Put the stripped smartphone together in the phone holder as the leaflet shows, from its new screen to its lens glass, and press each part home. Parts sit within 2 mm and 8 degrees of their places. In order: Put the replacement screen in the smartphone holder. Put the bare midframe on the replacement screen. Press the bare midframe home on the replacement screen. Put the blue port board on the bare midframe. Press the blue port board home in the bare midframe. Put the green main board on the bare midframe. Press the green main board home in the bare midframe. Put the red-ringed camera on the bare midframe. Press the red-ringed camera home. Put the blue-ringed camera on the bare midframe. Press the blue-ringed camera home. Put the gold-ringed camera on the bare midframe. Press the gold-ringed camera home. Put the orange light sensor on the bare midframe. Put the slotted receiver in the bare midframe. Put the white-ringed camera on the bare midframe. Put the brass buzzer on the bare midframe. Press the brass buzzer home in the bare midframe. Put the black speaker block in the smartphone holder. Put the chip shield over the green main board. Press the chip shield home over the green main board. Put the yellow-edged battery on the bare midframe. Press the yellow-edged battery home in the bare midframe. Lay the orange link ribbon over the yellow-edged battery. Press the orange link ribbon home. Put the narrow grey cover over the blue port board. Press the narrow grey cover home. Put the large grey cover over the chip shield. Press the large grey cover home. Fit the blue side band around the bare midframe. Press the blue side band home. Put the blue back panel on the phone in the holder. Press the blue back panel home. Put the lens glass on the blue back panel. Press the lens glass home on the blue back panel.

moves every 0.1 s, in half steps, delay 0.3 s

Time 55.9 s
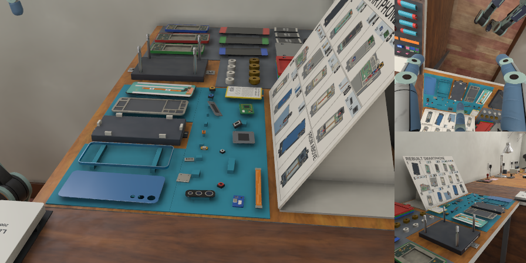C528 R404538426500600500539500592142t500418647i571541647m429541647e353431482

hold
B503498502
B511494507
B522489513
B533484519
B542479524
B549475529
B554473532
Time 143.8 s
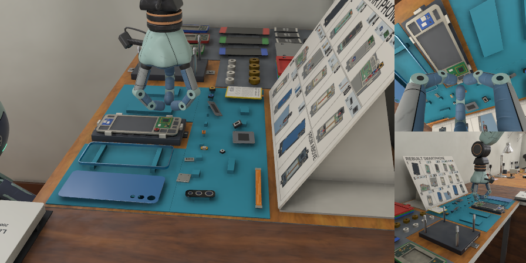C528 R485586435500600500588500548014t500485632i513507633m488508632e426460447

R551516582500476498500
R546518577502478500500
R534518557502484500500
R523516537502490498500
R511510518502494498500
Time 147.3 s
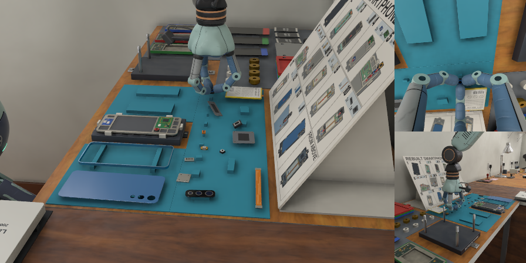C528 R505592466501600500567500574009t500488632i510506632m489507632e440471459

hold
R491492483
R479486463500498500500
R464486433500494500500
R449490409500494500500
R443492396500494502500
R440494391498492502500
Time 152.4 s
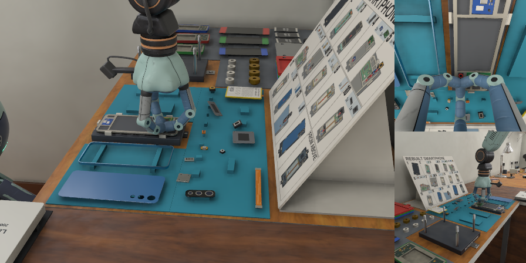C528 R482593424500600500559500581000t500495630i505504630m494504630e429463442

R500464500t500493501i505502501m496502501
R500466498t500494502i505502502
R500482500t500496502m496503501
hold
R500500500
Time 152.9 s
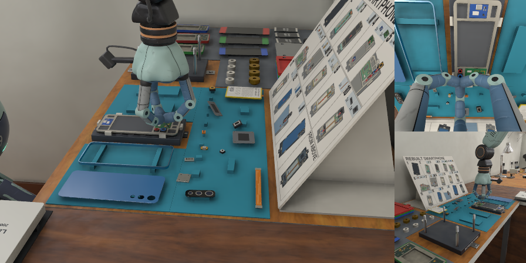C528 R482587424500600500559500581001t500491631i507504631m493504631e426461443

hold
hold
R507496517t500496500i503502500m497501500
R516494536500498500500t500495500i504503500m496502500
R529496562500494500500
R540500586500492500500
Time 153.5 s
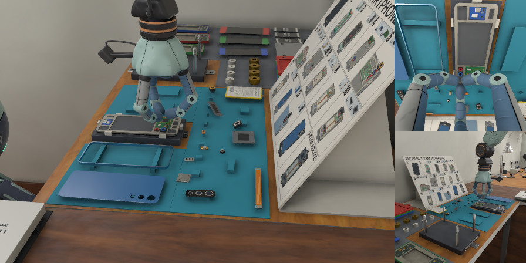C528 R482586424500600500559500581008t500488633i510506633m490506632e425460443

R546506599500492498500
R549510605500492498500i501500500
R549512607502492500500
R547514605502492500500
R546516601502490500500
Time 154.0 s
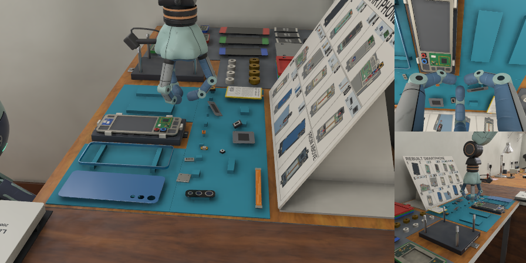C528 R491586445500600500554500584017t500484633i514508633m486508632e428461449

R543516596500492500500
R533518571500494500500
R521516547502496498500
R510508523
hold
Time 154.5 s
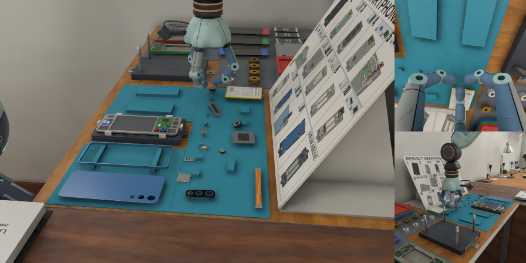C528 R504590472499600499548501588017t500483633i515508633m486508632e438470461

hold
hold
R500502500
hold
hold
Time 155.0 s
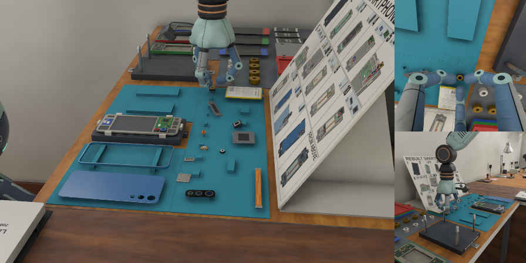C528 R506592476501600500547500588017t500483633i515508633m486508632e440472463

hold
R500506498
R500512498
R500514500500500502500
R500512500
R500508500
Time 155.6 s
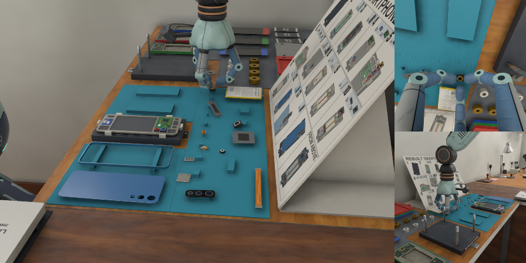C528 R506593476501600500547500588017t500483633i515508633m486508632e441473463

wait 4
Rt500501499i498499499m501499499
Rt500502498i497498498m503499498
Rt500501500i499499500m501500500
Rt500502500i498499499m502499499
Rt500501500
Rt500502499i498499499m502499499
Rt500500501i499500500m500500501
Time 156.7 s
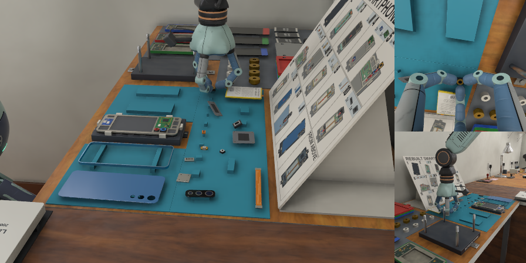C528 R506595476500600500547500588014t500485631i513507632m487507631e442474463

Rt500501500i498499500m501499500
R500498500i498499499
R500492500t500502499m502499499
R500488500i498499499
R500486500
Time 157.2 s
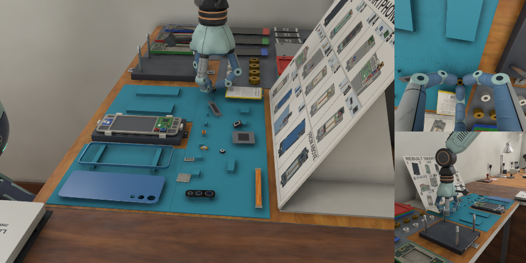C528 R506595476500600500547500588012t500486632i512507632m488507632e442474463

R500488500
hold
hold
hold
hold
